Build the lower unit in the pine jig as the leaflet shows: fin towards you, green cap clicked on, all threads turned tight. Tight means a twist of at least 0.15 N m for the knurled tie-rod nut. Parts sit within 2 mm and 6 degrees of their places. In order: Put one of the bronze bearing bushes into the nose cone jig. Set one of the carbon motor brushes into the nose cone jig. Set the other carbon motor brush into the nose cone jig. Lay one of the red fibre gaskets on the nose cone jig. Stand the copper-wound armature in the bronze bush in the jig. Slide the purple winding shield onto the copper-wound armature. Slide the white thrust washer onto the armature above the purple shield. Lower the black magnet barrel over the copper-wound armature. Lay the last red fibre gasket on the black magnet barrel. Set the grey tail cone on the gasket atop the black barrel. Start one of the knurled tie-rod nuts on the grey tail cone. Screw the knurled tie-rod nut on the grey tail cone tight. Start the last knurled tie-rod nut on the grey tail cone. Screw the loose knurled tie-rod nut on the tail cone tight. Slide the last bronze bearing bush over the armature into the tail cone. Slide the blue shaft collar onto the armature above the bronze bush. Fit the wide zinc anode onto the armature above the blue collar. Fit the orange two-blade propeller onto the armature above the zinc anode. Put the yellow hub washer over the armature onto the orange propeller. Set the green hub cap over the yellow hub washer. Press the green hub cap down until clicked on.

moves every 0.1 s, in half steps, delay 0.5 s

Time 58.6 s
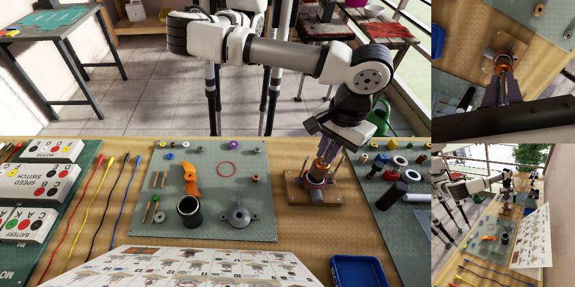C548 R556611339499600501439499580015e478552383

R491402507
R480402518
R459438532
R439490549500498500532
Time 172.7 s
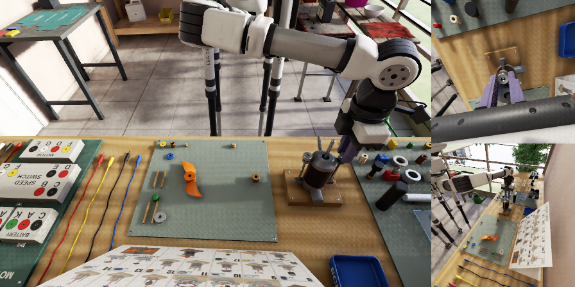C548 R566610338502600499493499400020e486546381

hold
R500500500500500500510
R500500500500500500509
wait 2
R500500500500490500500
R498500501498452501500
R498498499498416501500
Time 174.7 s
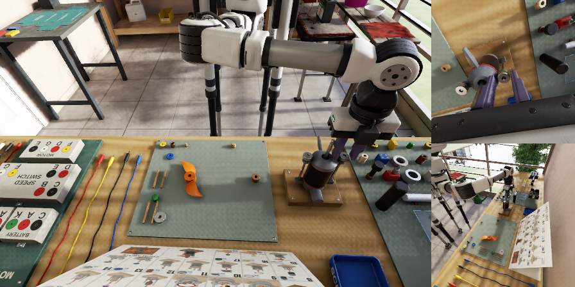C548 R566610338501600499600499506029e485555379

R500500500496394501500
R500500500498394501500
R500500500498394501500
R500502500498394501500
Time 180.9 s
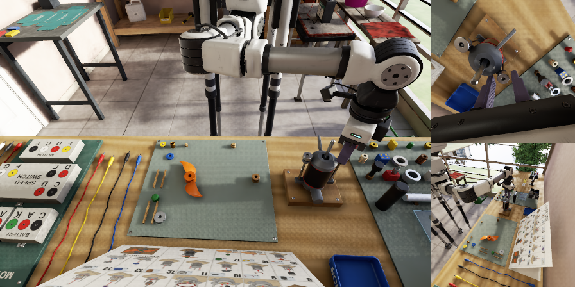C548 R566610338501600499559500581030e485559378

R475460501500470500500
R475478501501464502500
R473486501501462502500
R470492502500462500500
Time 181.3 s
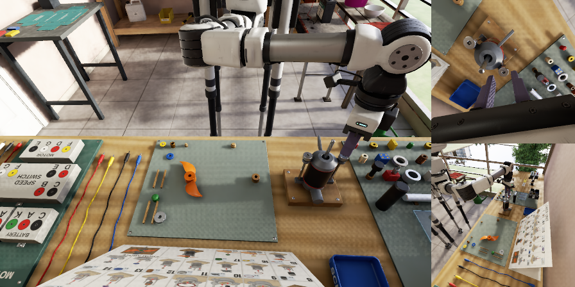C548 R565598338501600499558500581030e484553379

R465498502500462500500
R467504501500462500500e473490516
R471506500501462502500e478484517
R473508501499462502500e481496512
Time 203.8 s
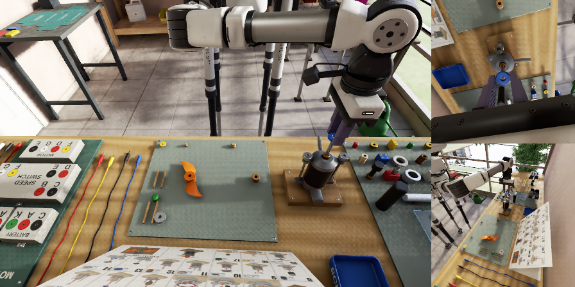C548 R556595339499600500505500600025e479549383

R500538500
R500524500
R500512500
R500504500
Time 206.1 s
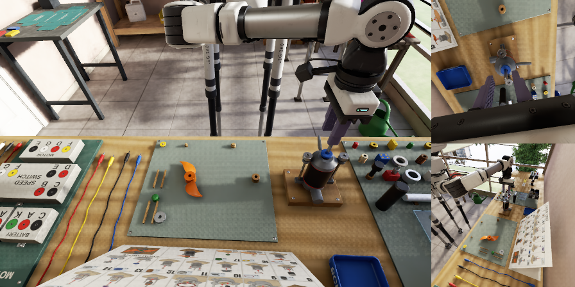C548 R548589338500600500506500600033e474547386

R405550481501506502500
R407550481
R408548483500504500500
R405548481500506500500
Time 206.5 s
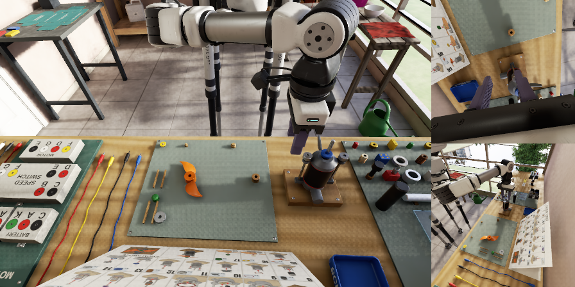C548 R527595334500600500509500600048e462551393

R405548481
R407548481500504500500
R407546481498504501500
R405548481498504501500
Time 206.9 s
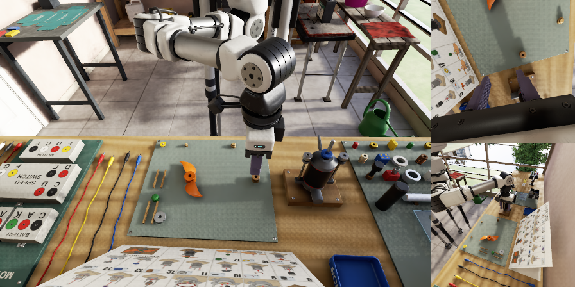C548 R507605330500600501512499599048e453558400

R405548481501506502500
R406548483
R408548483498504501500
R410550482498506501500
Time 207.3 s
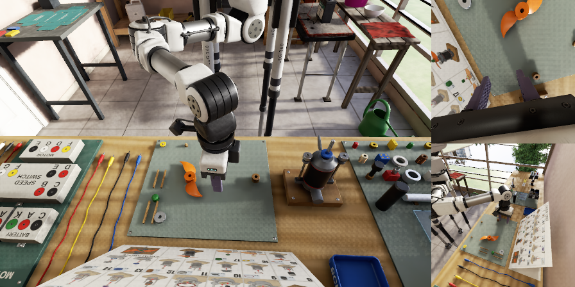C548 R487616326500600501516499599048e446564405

R412550482
R425548486500504500500
R447540490
R471526494
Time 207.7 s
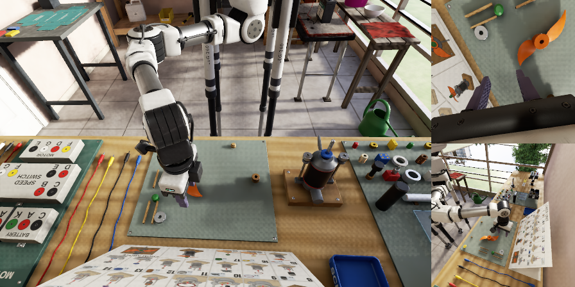C548 R467626322500600501519499598048e443569408

R491512498
hold
R500500500
hold
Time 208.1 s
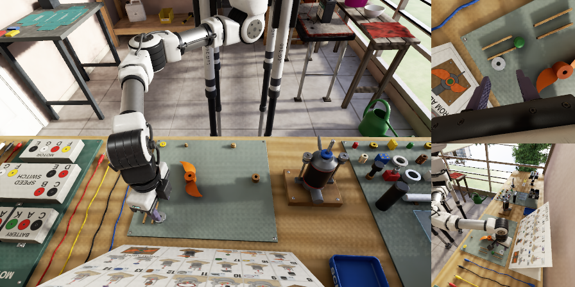C548 R451636319501600501522499597048e443575408

R502512499
R504532499
R502542499
R499536498
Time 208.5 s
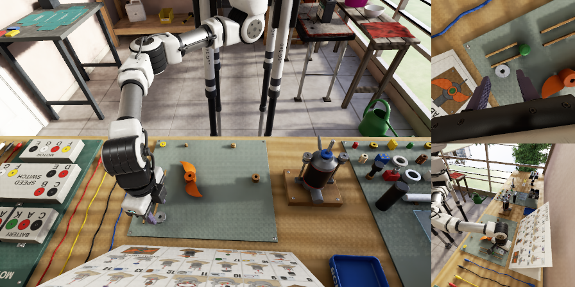C548 R450638319500600501522499598048e443575408

R500522500
R500510500
R500502500
hold
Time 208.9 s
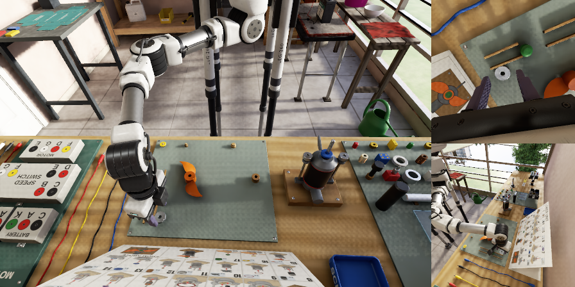C548 R450643319500600501522499598048e443578408

R500500500500500500480
R500500500
hold
hold
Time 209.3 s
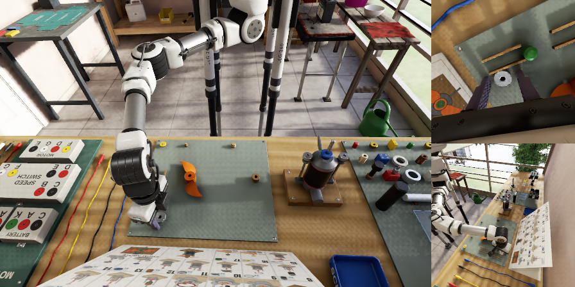C548 R450646319500600501522499598048e444579408

hold
hold
R500500500500500500494
hold
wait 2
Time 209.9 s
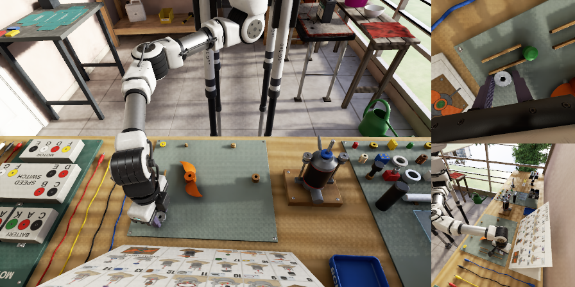C548 R450646319500600501522499598032e444579408

R504474501
R509446502e497482505
R526422505500504500500
R546414510500510500500
R566418512500520500500
R582430516500532500500
R592442517500536500500
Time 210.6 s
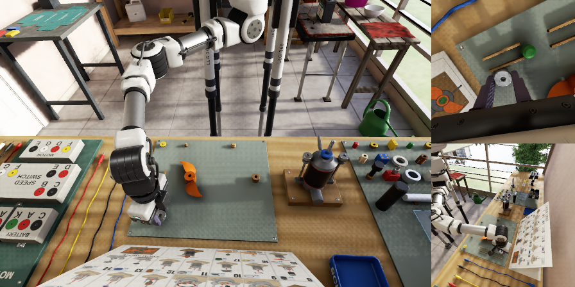C548 R451641319500600501522499598031e443577408

R599450519502536499500
R602452521501534498500
R604452520499534498500
R604452520500534500500
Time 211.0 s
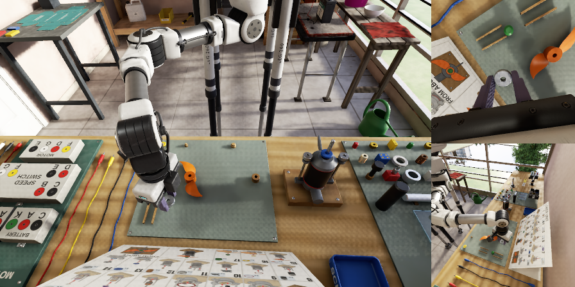C548 R464624321500600500536500593031e443569409

R601452519502534499500
R604454520502534499500
R604454520500534500500
R601452519500534500500
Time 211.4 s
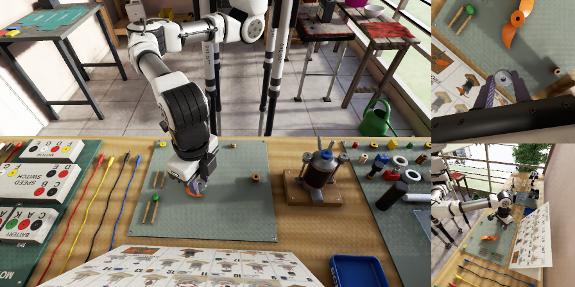C548 R486613326500600500559500581031e446562406

R602452521499534498500
R602452521499534498500
R602452521502536499500
R601452519502536499500
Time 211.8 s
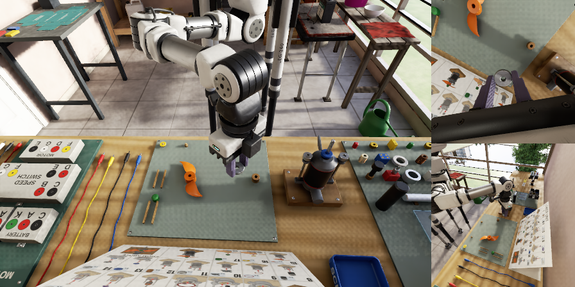C548 R508603330499600500577501563031e453554400

R601454519500536500500
R590460518500536500500
R577470515500534500500
R562484512499522498500
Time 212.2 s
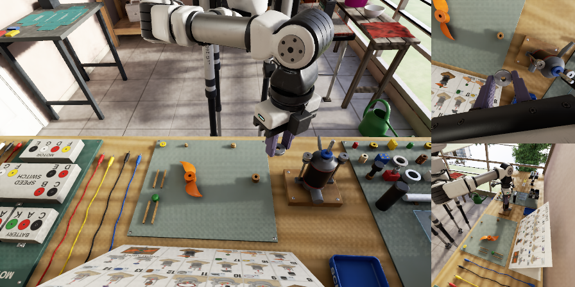C548 R529593334499600501591500542031e464546394

R548494509
R529498506500502500500
hold
hold
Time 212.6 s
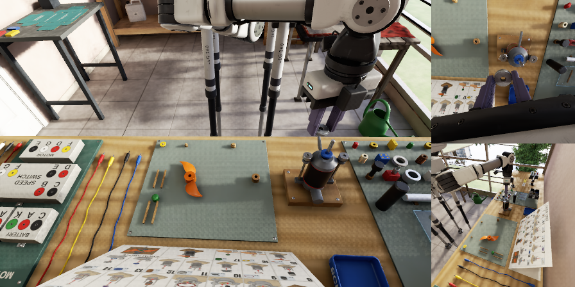C548 R549584338499600501599501517031e477538389

hold
hold
R500522500
R500542500
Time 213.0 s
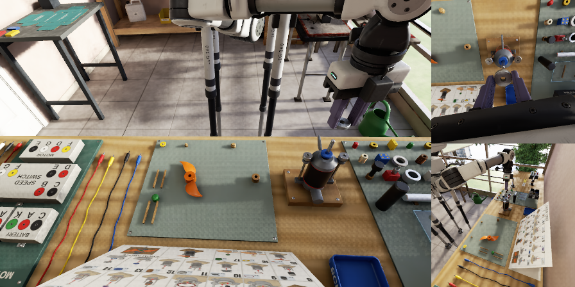C548 R556583339499600501599501512031e482537387

R498552501
R500548500
R500536500
R500522500
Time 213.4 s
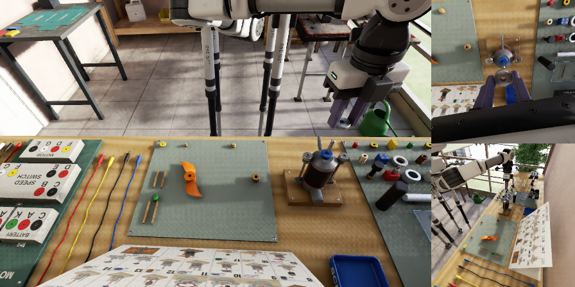C548 R556585339499600501599501513031e481538387

R500518500
R500526500
R500538500
R500544500
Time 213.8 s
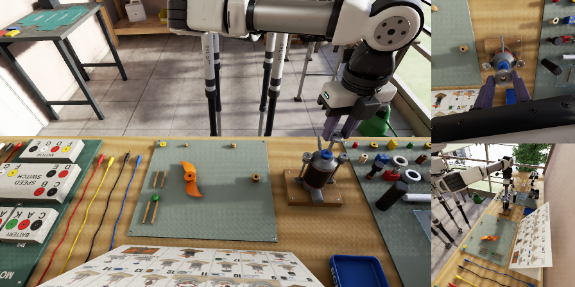C548 R556595339499600501599501513031e480542385

R500536500
R500524500
R500512500
hold
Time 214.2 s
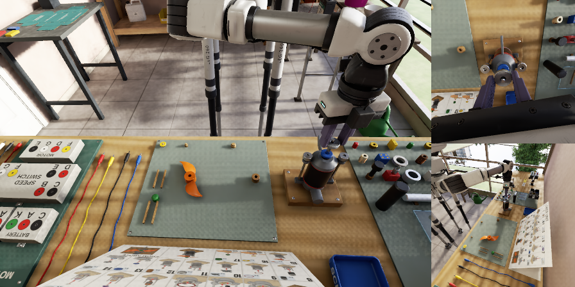C548 R556601339499600501599501513031e479545385

hold
R500500500
hold
hold
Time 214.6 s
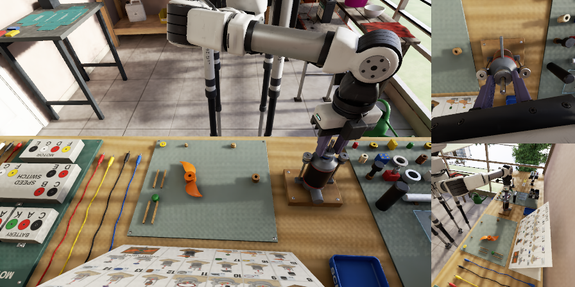C548 R556606339499600500599501513031e479547384

hold
R500500500500500500510
R500500500500500500508
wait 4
R500492500
R500470500
R496442501
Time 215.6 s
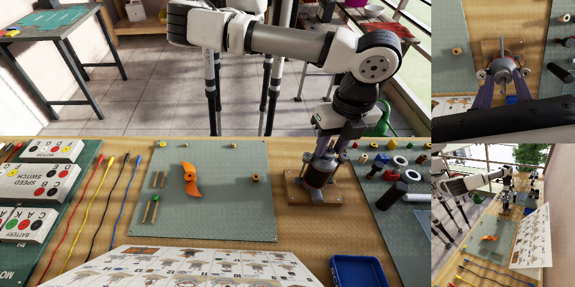C548 R556606339499600501599501513040e479547384

R486418502
R466416504e480488516
R434444509e450512523
R407486510502502499510
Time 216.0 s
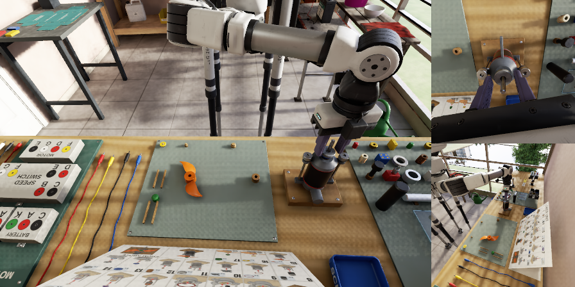C548 R556603339499600500599501513039e479546384

R399522510502504499500
R403546509
R405556510500502500500
R405556510
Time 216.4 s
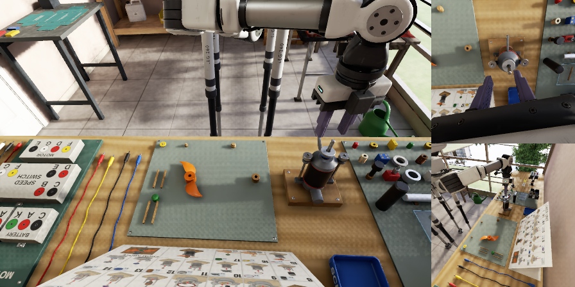C548 R548588340499600500599501513039e474543388

R405556510501502502500
R405556509501504502500
R405556509
R405556510500502500500
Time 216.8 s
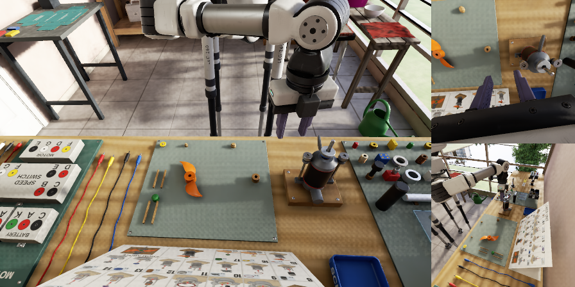C548 R527596342500600501599500510049e458548398

R407556510
R407556510500502500500
R405556510
R407556510498504501500e467540553
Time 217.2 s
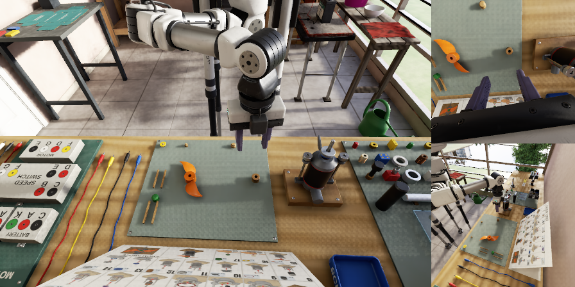C548 R507608345499600501600500509049e446555409

R409558509
R419556509
R441548506
R468534503
